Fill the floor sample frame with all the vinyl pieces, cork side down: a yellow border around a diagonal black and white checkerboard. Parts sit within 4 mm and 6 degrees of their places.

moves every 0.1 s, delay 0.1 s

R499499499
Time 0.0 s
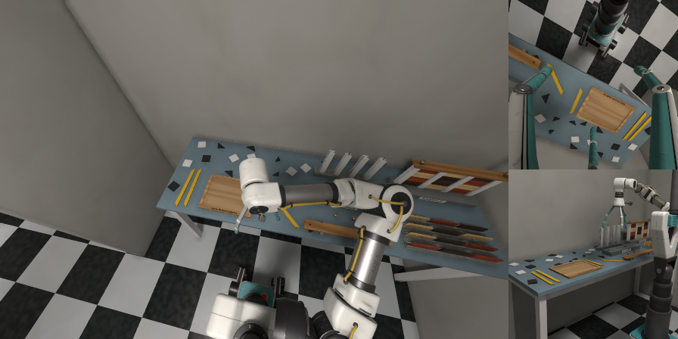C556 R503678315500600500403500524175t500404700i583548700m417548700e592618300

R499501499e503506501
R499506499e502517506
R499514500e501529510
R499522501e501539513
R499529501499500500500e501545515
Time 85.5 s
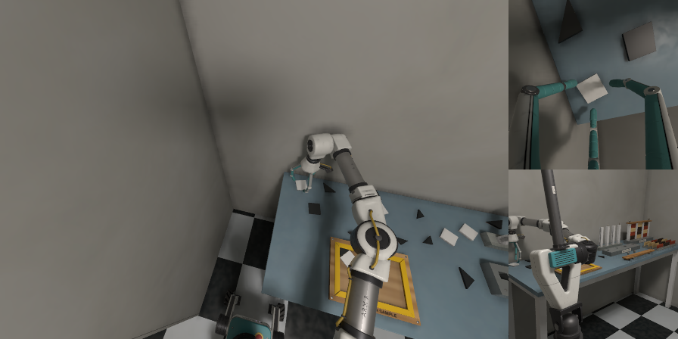C556 R565706366500600500415500447074t500457700i537522700m463522700e586637278

hold
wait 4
R499498498
hold
hold
R499499498
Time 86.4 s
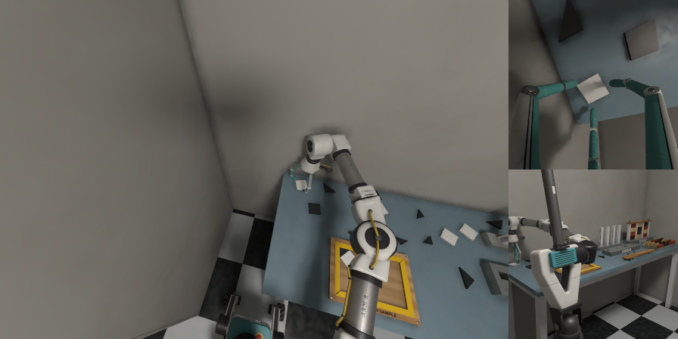C556 R565707366500600500415500447074t500457700i537522700m463522700e586638278

hold
hold
hold
R499505499
R499510499
R499514499
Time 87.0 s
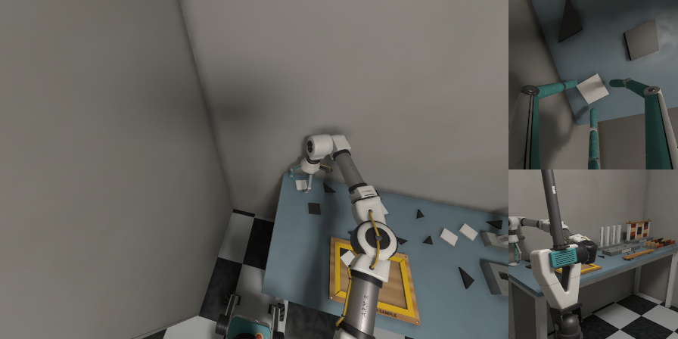C556 R565708366500600500415500447074t500457700i537522700m463522700e586638278

R499513499
R499509498
R499505498t500503500i498498500m503498500
Rt500509500i493495500m507495500
R498498499t500512500i490494500m511493500
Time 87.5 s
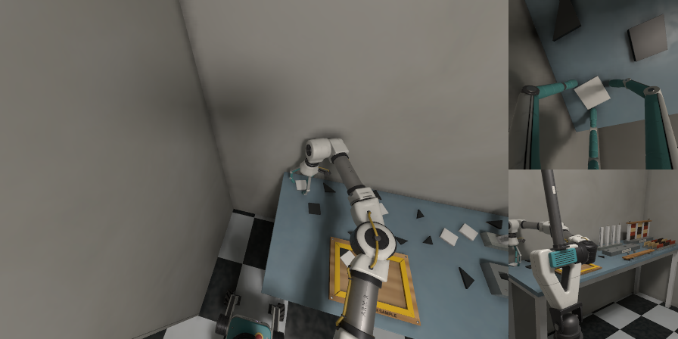C556 R565713366500600500415500447067t500461700i535520700m466520700e587641278

Rt500512500i489494500m510494500
R499499499t500502499i498499499m504497499
Rt500506498i496498498m508492497
Rm509491497
Rt500509498i494497498m511490497
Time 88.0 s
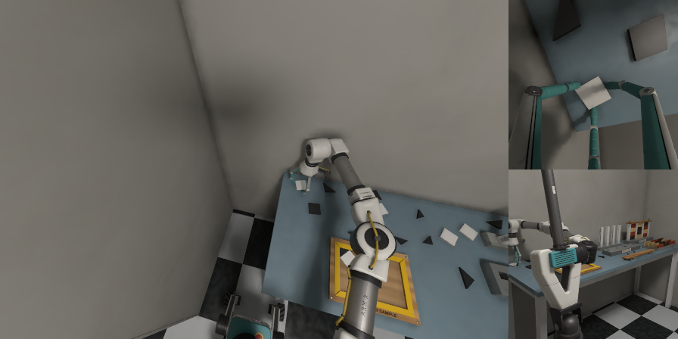C556 R565713366500600500415500447057t500464699i528516699m469520700e587641278

Ri494497499m510490498
hold
hold
R499491499
R499483498
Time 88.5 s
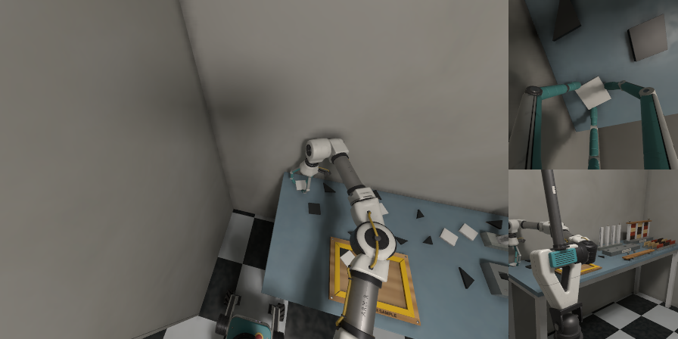C556 R565712366500600500415500447057t500465699i527516699m468520700e587640278

R501476492
R506474482500499500500
R515476463500496500500t500508499i495498499m509489497
R524480446499494500500
R530487433499492500500
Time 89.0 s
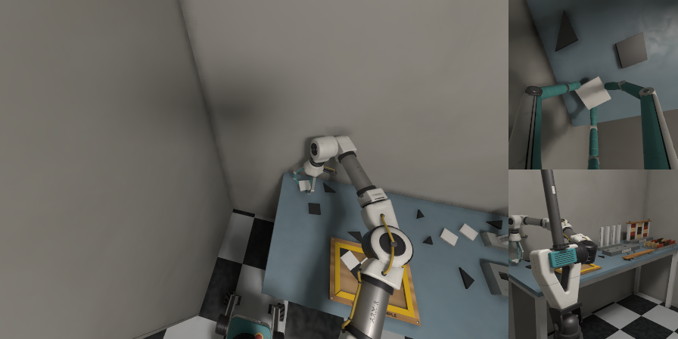C556 R568704358500600501417501445057t500465699i527516699m468519700e593636274

R532492428499491500500
R531497427499491500500e557498442
R531498427499491501500
R531499427499491501500
R532499427499490500500
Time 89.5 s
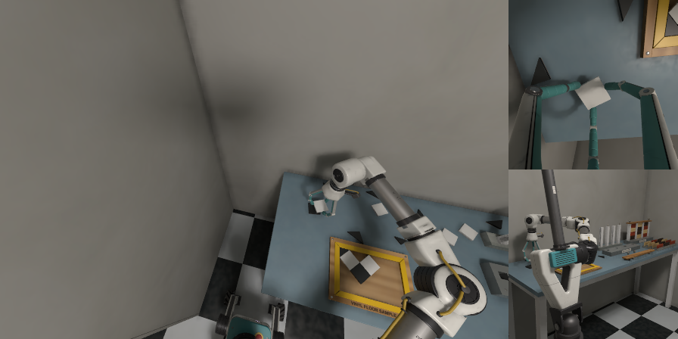C556 R582702329500600501424501435057t500464699i527516699m468519700e618633250

R532499427499490500500i497498500m510490498
R531498427499490500500
R531498427499491500500
R531499427499491500500
R532499427499491500500
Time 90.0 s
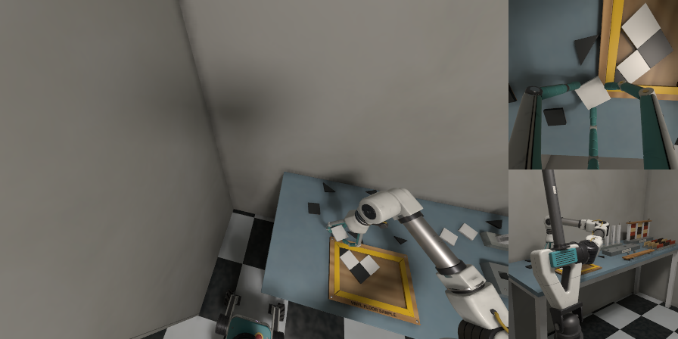C556 R597702295500600501435501424057t500464699i527516699m468519700e636639215

R532499427499491500500
R532500428499491500500
R530502429499491500500
R527506436499492500500
R523509445499493500500
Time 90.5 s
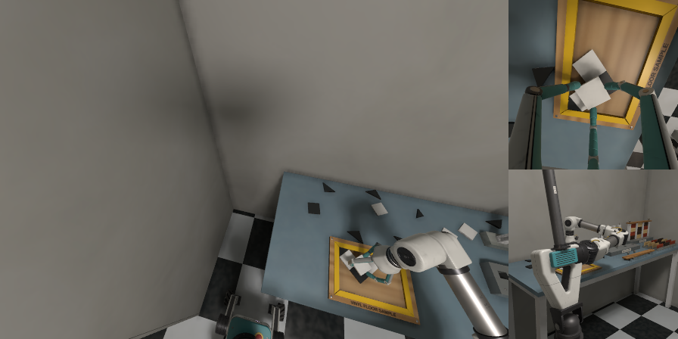C556 R610703266500600501446501416057t500464699i527516699m468519700e639650183

R517511459499494500500
R512510471e492517467
R507507483e495511481
R503504491e496507490
R500501496e498503496
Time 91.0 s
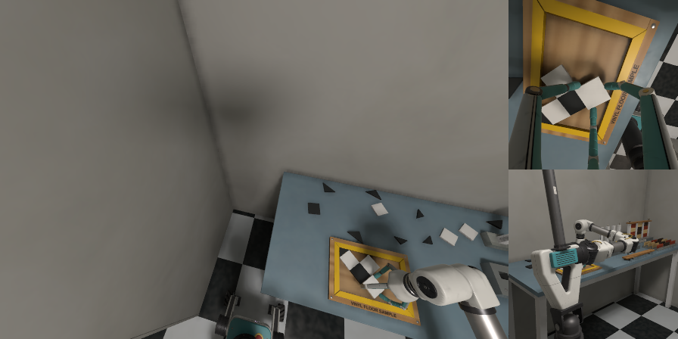C556 R615706253499600501451500413057t500464699i527516699m468519700e636656170

Re499502498
R499499499
Ri498499499
hold
hold
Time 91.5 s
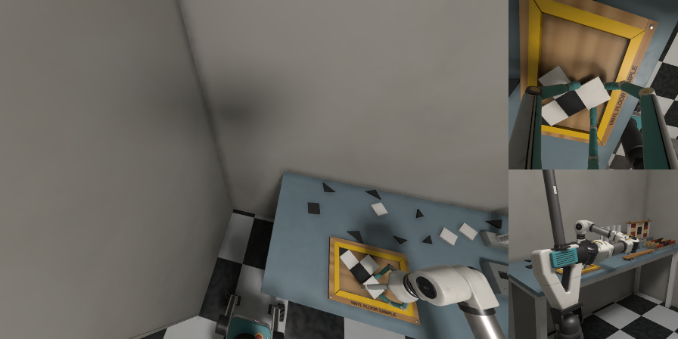C556 R615707253499600500451500413057t500464699i527517699m468519700e636657169

hold
hold
R499498501
hold
hold
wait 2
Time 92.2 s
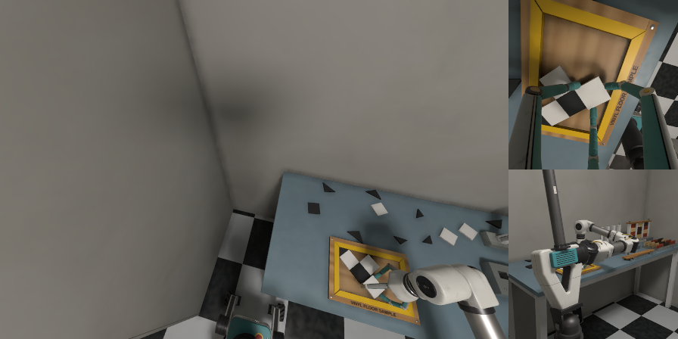C556 R615707254499600500450500413057t500464699i527517699m468519700e636657170

R499500499500498499500
R499502499500497500500
R499504499
R499504499
R499504499
R498503499
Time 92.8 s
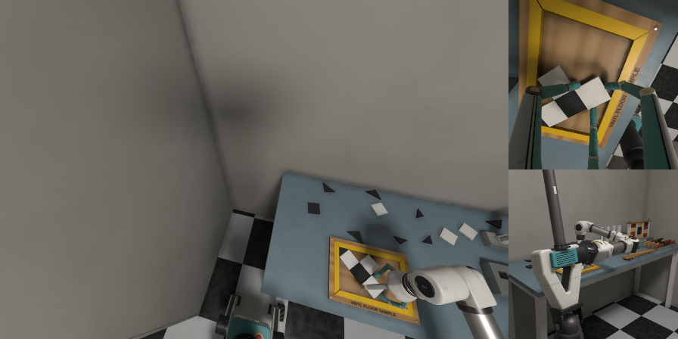C556 R616709253499600500453500412057t500464699i527517699m468519700e636657169

hold
R497501499
R497501499
R498502499t500507499i499499500m508492498
Rt500502500m503497500
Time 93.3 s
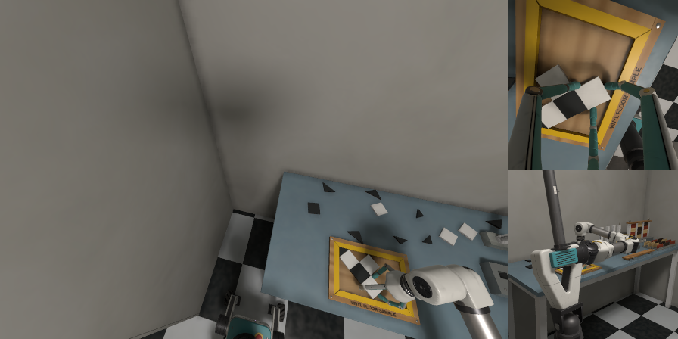C556 R615710253499600500453500412057t500464699i527517699m468519700e636657169

R499499499t500499500i501500500m499500500
Rt500499500i501501500m499500500
Rt500498500i502501500m498501500
R498498500t500498500i503502500m498501500
Rt500496500i504502500m496502500
Rt500497500i505503500m498501500
Ri505502500
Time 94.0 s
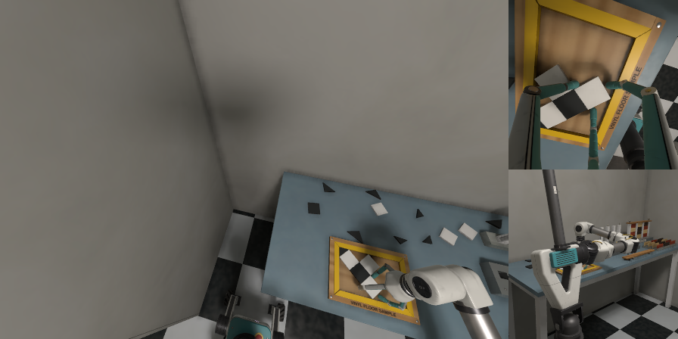C556 R615710253499600500453500412065t500460700i531518699m464521700e636657169

R499494499m501499500
R499487499
R496482505
R491481515
R483484531500501499500t500498500i502501501m498501500
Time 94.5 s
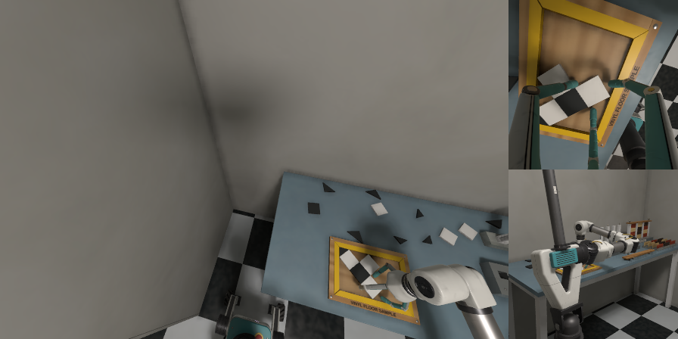C556 R615708254499600500453500412070t500459699i535520699m464521700e636657170

R473488550500502499500
R466493564500503499500
R462496572500504500500e501468578
R461498574501504500500
R461498573501504500500
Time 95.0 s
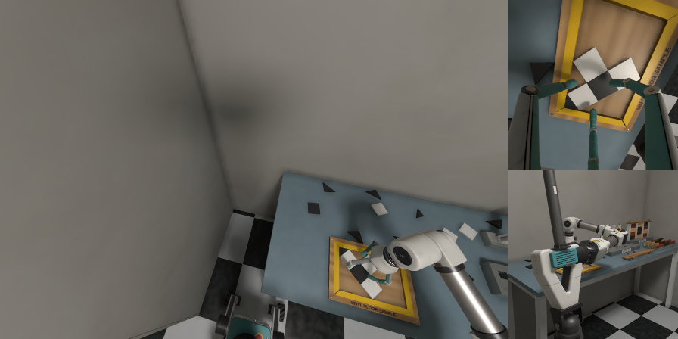C556 R603703277500600499450499414074t500457699i537521700m462522700e638643201

R461498573501504500500
R461499573501504500500
R461499574501504500500e471485574
R461500573501503500500e466489572
R463502569501503500500e464492565
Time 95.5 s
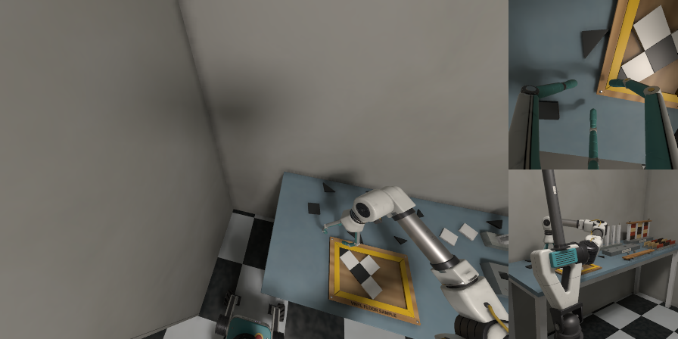C556 R589703305500600499445499416074t500457699i537521700m462522700e631636228

R467505561501503500500
R474507549
R481507536502502500500
R487506523
R492504513
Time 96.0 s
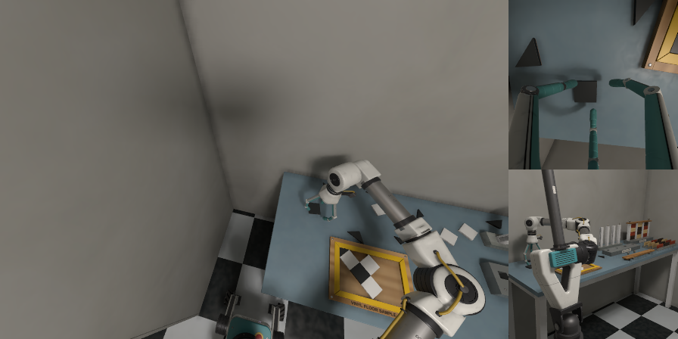C556 R577706330500600499442499419074t500457699i537521700m462522700e618634251

hold
hold
hold
hold
hold
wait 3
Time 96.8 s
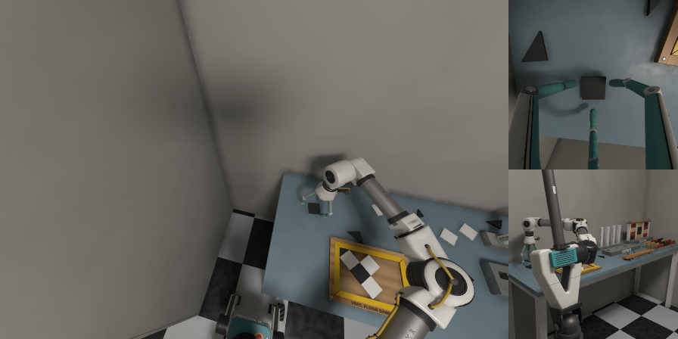C556 R575707334500600500441500419074t500457699i537521700m462522700e616635254

R499504498
R499510498499501499500
R499513498
R499512500
R499508500
R498505499t500503500i497499500m503498500
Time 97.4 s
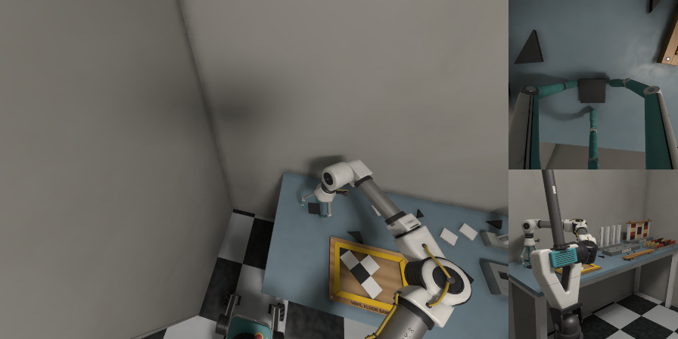C556 R575711334501600499441500420074t500457699i537521700m462522700e616637254

R498501499t500508500i492496500m507495500
Rt500512500i489494500m511494500
Rt500512500i490494500m511494500
Rt500502499i496496498m502499499
Rt500505498i491491497m505497498
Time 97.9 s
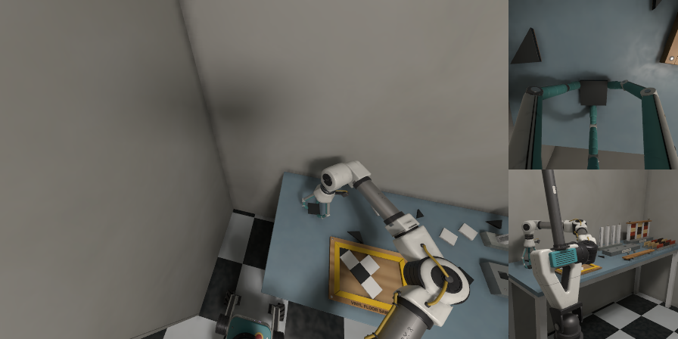C556 R575713334501600500441500420058t500465700i531521701m471517700e616637255

hold
Ri492492498m505498499
Rm504499499
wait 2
R499491499
R500483498i493491498
R504476492501499500500
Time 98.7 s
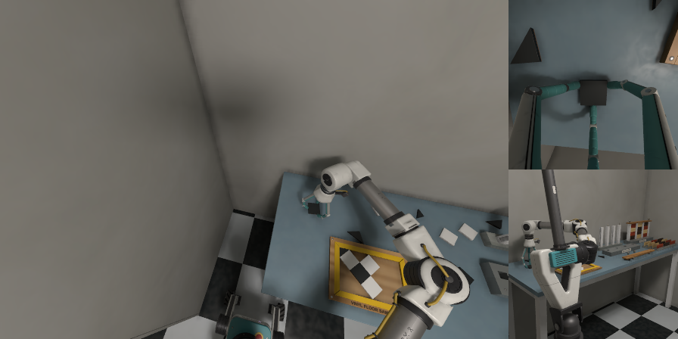C556 R575712334501600499441500420058t500464699i531519700m472516699e616637254

R511474483500497500500
R524476465500492500500
R536480448500487499500
R544487436500483499500e539502437
R547493431499482499500e537506432
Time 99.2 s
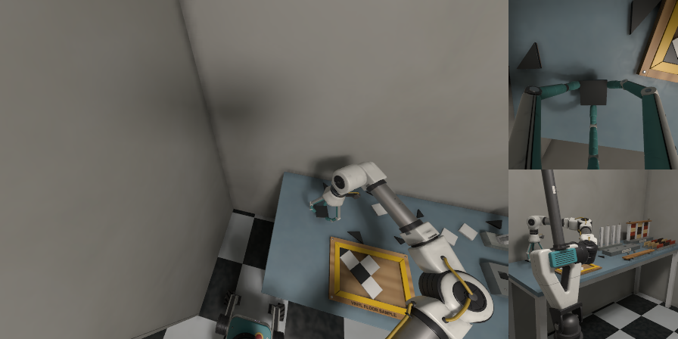C556 R583703324501600500447500415058t500463699i532519700m472516699e623634244

R547498431498482499500
R547499431498482498500
R547499431498482498500
R547498430498481498500
R547500431498481499500m502498500
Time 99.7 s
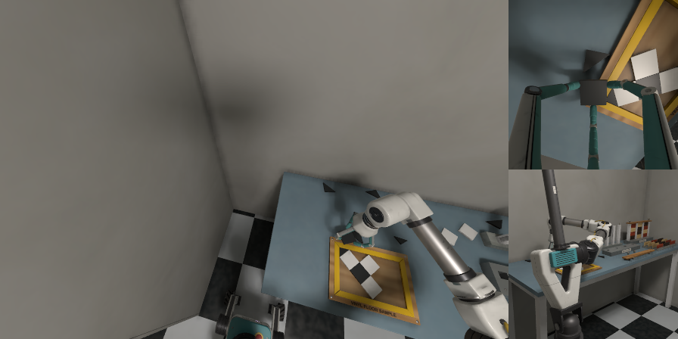C556 R605702292503600500474501403058t500463699i532519700m472516699e638641208

R546501432499482499500
R542505438499484499500
R536508446499486498500
R527510460498489498500
R518510472498492499500
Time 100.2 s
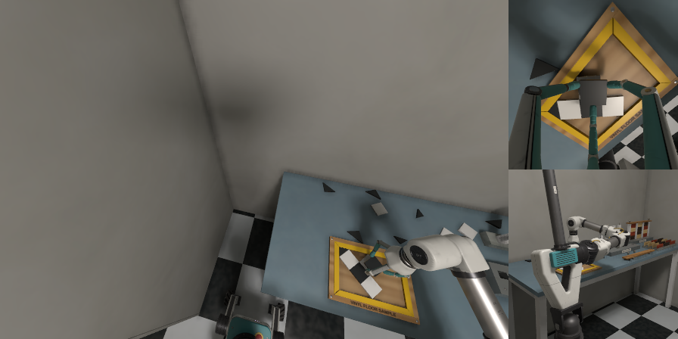C556 R622704269504600500496500400058t500463699i532519700m472516699e639650184

R510506484
R505503491
Ri493491498m502500500
hold
R499499499
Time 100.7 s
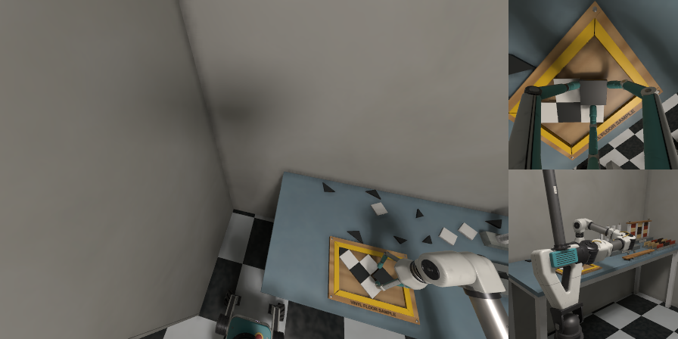C556 R627707261505600499503499400058t500463699i532519700m472516699e638654176

hold
hold
R498500499500501500500
R498501499500502500500
R498502499m501499499
R499502499
